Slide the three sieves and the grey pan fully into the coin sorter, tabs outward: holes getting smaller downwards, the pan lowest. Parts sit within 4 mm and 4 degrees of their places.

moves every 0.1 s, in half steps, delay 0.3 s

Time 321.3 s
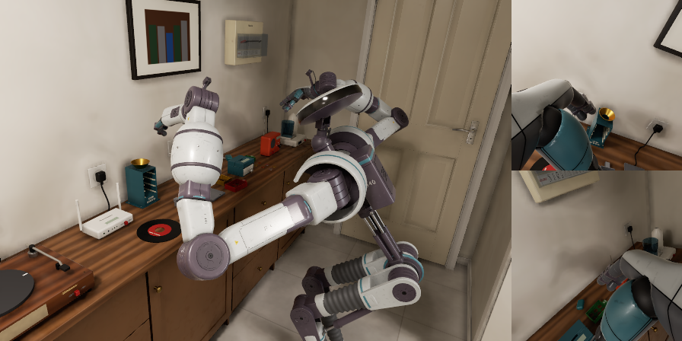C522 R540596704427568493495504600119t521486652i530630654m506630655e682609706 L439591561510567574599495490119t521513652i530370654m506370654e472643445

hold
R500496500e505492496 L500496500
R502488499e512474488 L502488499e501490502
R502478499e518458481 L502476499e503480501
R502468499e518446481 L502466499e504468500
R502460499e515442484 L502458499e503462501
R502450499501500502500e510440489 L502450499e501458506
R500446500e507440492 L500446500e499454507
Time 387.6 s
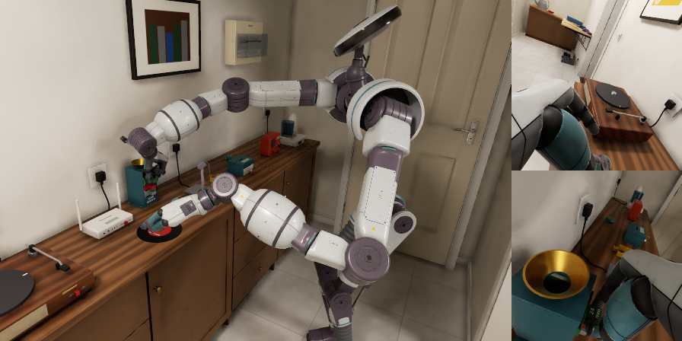C522 R394661607478597511550501587006t521540653i524576655m509556579e481572636 L427645491426557535542500591021t521471653i522413655m508446593e580648454

Rt500499500
Ri500500499
Rt501497500i500502500
Rt501493500i499507500m500498503
Rt501491500i499510500m500499504
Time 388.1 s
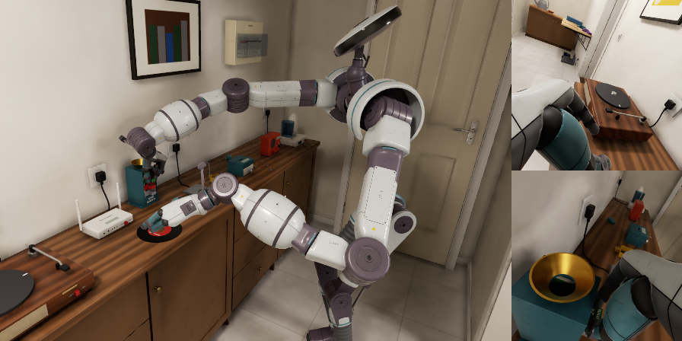C522 R393661608478597511550502587009t521537654i523578655m509556579e481572635 L427645491426557535542500591021t521471653i522413655m508446593e580648454

Rt500494500i499507500m500499509
hold
Rm500500508
Ri500499500m500499505
hold
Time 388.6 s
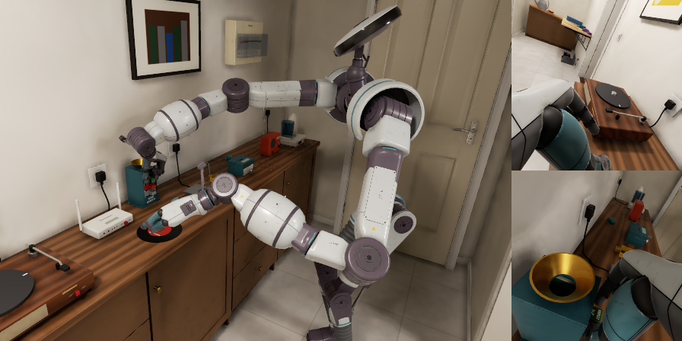C522 R393661608477597511550502587021t522529654i523587655m509555583e481572635 L427645491426557535542500591021t521471653i522413655m508446593e580648454

Rm500500502
hold
hold
R525494486 L503500503497510499500
R548486475500498500500 L505500506494522496500
R562472478500492504500e497444554 L509498509491530495500
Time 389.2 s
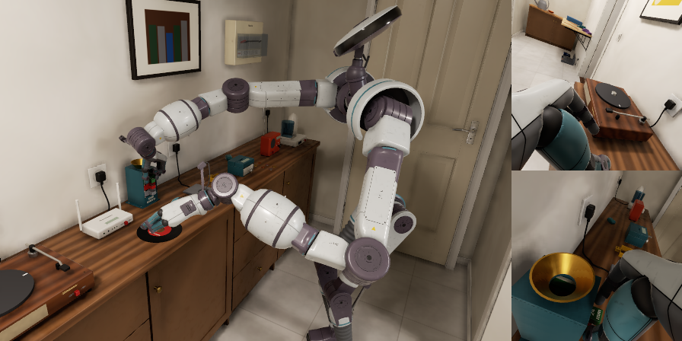C522 R393661608478597511550502587022t522529654i523587655m509554592e481572635 L427645491426557535542500591021t521471653i522413655m508446593e580648454

R564464495500486509500 L512498512491534495500
R548456522500478513500 L513498514489538496500e513434443
R527450543499472516500 L510496513489538494500
R515450557497470517500 L510500513490538493500
R515450557498470519500 L509502515490540493500
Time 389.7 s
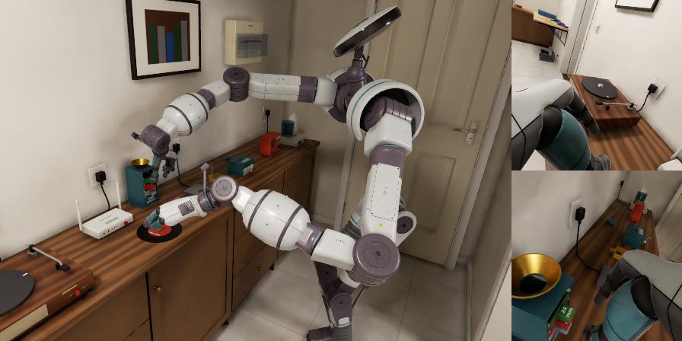C522 R405656605472595510543504590022t522529654i523587655m509554592e480562646 L429645494437562546561504579021t521471653i522413655m508446593e583641447

R515450555498468519500 L510500513489540494500
R514448553499468521500 L510496513489538494500
R514450558499468521500 L510498513491538495500
R514450558499468521500 L510500513491538495500
R512452559498468519500 L510500513489538496500
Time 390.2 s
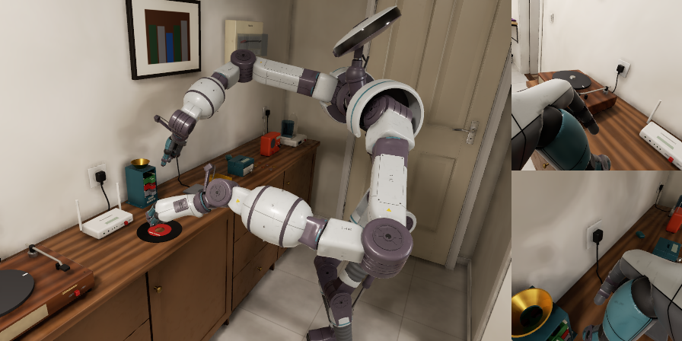C522 R409642618455589498515510598022t522529654i523587655m509554592e486545672 L432646498457570557584507554021t521471653i522413655m508446593e583624435

R511452557496470520500e558498614 L509500515488540497500
R511450557497470521500e565506616 L510500517488540499500
R512452559499468521500 L510500517490538498500
R508446556498468523500e579502609 L508496518491538500500
R514458558497468521500e584536615 L513506518488538499500
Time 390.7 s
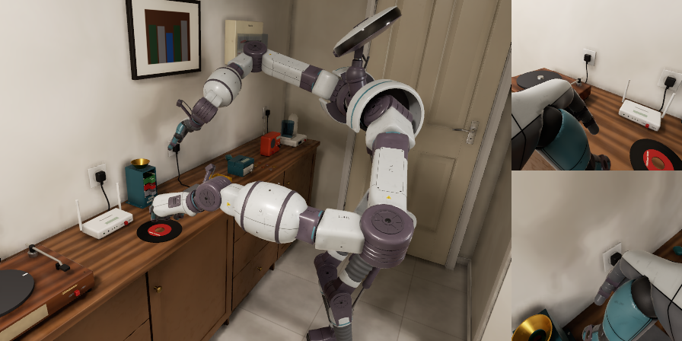C522 R412629632442580482485512598022t522529654i523587655m509554592e499537699 L436646502480577560597508522021t521471653i522413655m508446593e579612430

R510454559497468521500e592542612 L510502517489538501500
R510454559497468521500e596540601 L508498518489538501500
R509448558498468523500e602548596 L508496518489538501500
R511454557499470521500e602550587 L511498519487538501500
R508462551498474519500 L511500519490538502500
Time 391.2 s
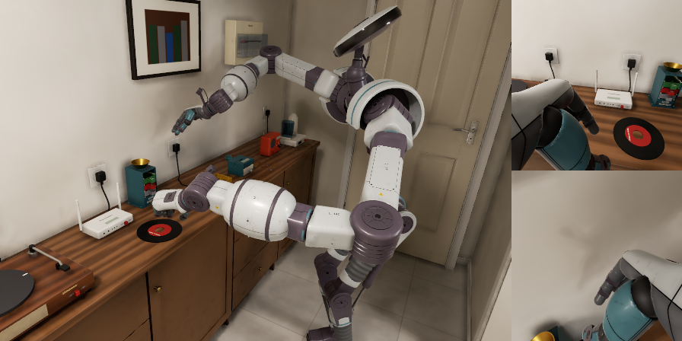C522 R414616645437568463456507589022t522529654i523587655m509554592e519542727 L440647507499583556599509488021t521471653i522413655m508446593e573611432

R505470540498478514500 L509500520490538502500
R501486522497488508500 L510506517490538502500
R497494508 L510502517488538503500
L510500517489538505500
L511500519491538504500
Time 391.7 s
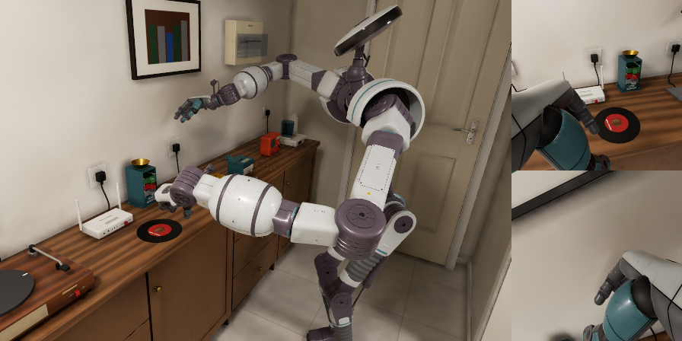C522 R417605657438558448436500577021t522529654i523587655m509554592e542551746 L443647511514588545589509454021t521471653i522413655m508446593e565612436

L512500521492538506500
L515500522490538507500
L515502522490538507500
L514502520490536507500
L513502518492536506500e469494514
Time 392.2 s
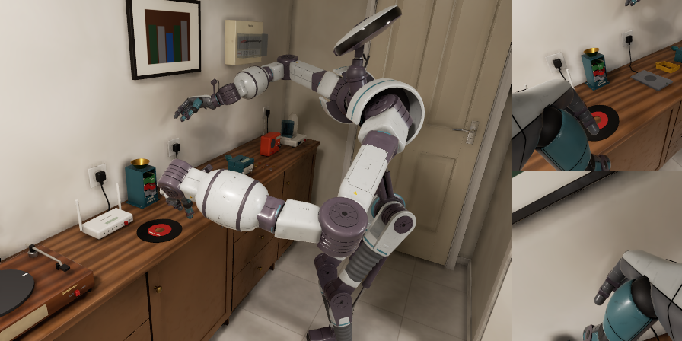C522 R416605657437557447435500576021t522529654i523587655m509554592e543552747 L447647516522593531568508427021t521471653i522413655m508446593e556614441

L513500518493538508500
L513500518493538508500
L514500520491536509500
L514500520491536509500
L516502519492536506500
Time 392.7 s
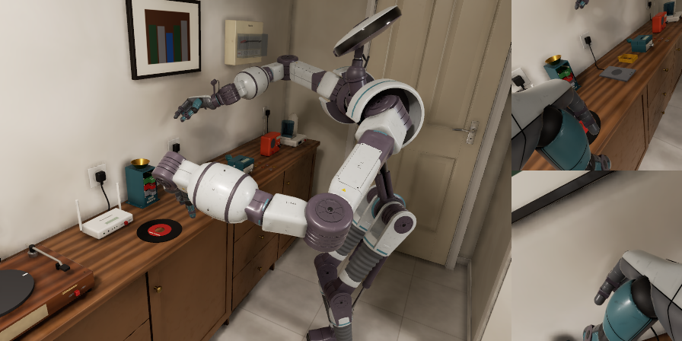C522 R416605657437557447435500576021t522529654i523587655m509554592e543552747 L450648520522596515539506408021t521471653i522413655m508446593e549613445

L512502516494532505500
L509500514494524505500
L505500506497514503500
hold
hold
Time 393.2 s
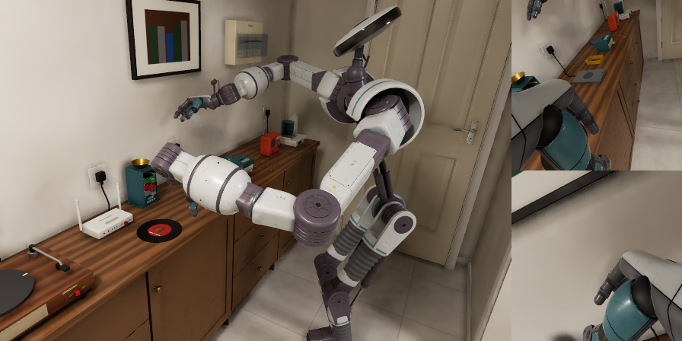C522 R416605657437557447435500576021t522529654i523587655m509554592e543552747 L454648524518598503509501400021t521471653i522413655m508446593e542613450

hold
hold
B499498495
B497493487
B495487478
B492481469
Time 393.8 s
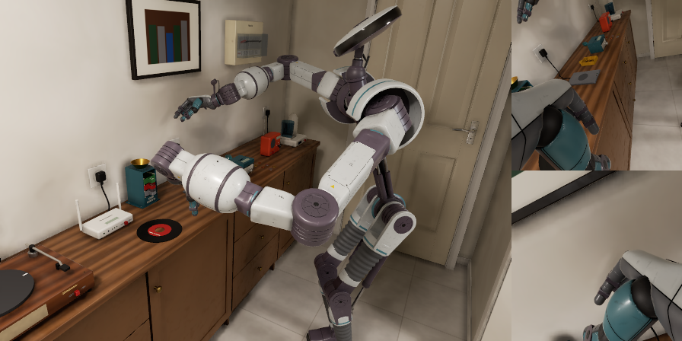C522 R416605657437557447435500576021t522529654i523587655m509554592e543552747 L454648524517599501505500400021t521471653i522413655m508446593e541613451

B490476460
B488472453
B486468447
B485466443
B484464439
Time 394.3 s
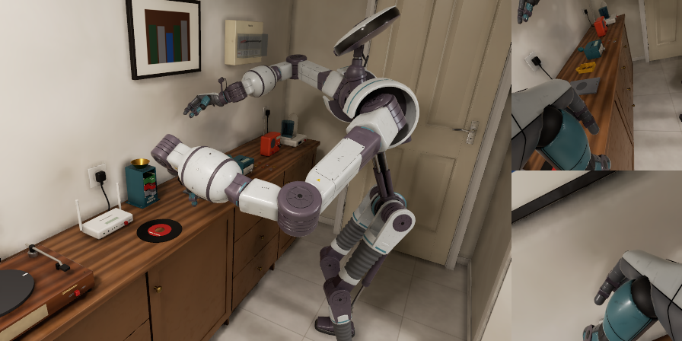C522 R425605681433557453442500582021t522529654i523587655m509554592e560552761 L451649546517598500496501400021t521471653i522413655m508446593e532613465

B483463437
B483463436
B484464438
B484465441
B485467444
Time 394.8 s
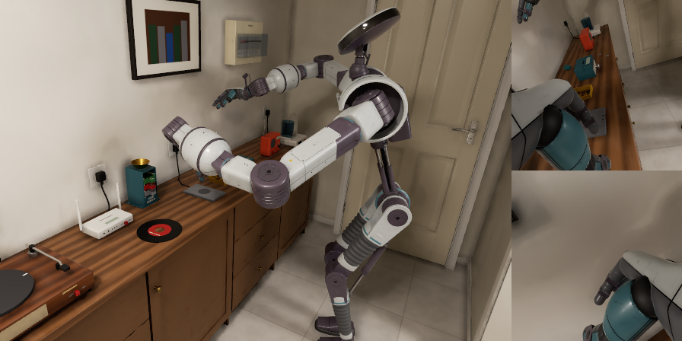C522 R455605738425557467460500592021t522529654i523587655m509554592e604552787 L453649600517598496476500403021t521471653i522413655m508446593e515613504

B487470449
B489474456
B491479464
R496500495502500499500 B493484472
B496489481
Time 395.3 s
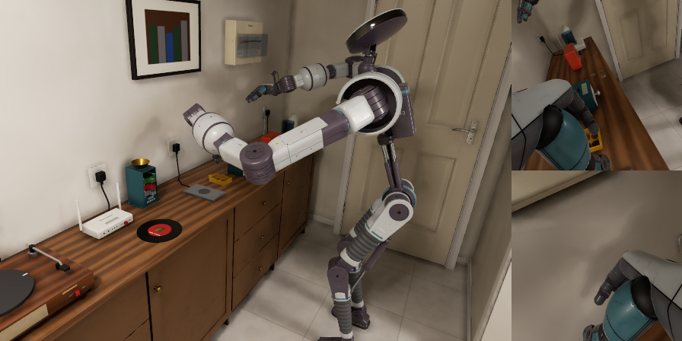C522 R497605787419557484480500598021t522529654i523587655m509554592e652552804 L466648653516598492456500410021t521471653i522413655m508446593e506613546

B498494491
hold
hold
hold
hold
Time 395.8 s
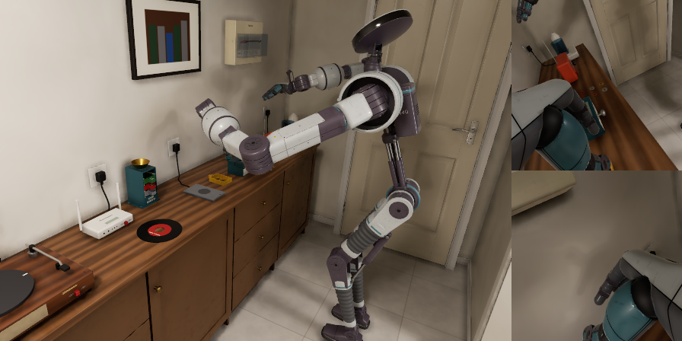C522 R518605805418557491489500599021t522529654i523587655m509554592e674552808 L475648674515599491448500415021t521471653i522413655m508446593e505613564

hold
L481516516
L456534529
L437550540
L427554547500502500500
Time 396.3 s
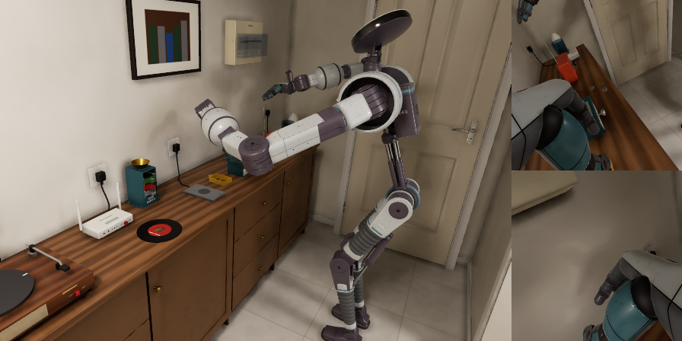C522 R517605804418557491489500599021t522529654i523587655m509554592e674552808 L475648673515599491448500415021t521471653i522413655m508446593e505613563

L425560548
L431562545
L441566539
L453568533e495498571
L471568522
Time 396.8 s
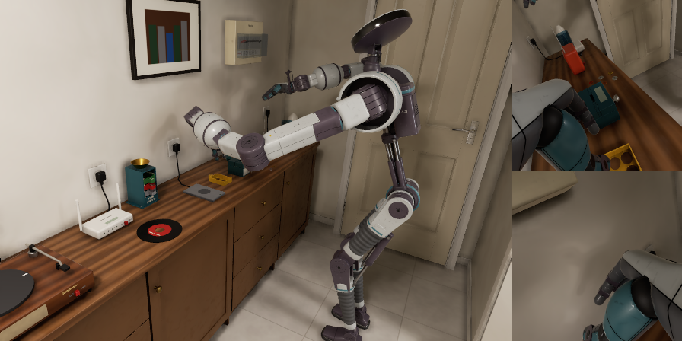C522 R517605804419557491489500599021t522529654i523587655m509554592e674552808 L459660683516598491447501415021t521471653i522413655m508446593e502616582

L484558512500502504500
L495540504
L498512501499500503500
hold
hold
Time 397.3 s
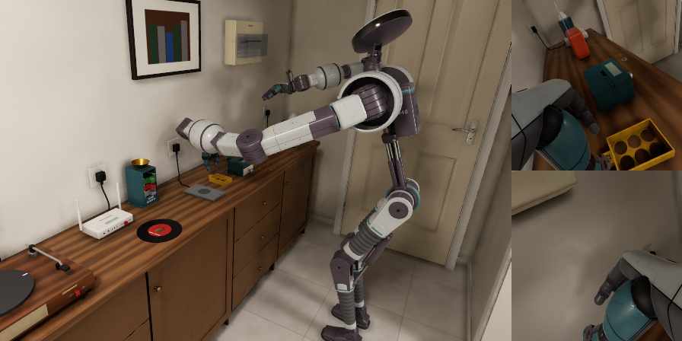C522 R518605804418557491489500599021t522529654i523587655m509554592e674552808 L449677691516598491447501415021t521471653i522413655m508446593e502617599

hold
hold
L498500501
hold
L498500501
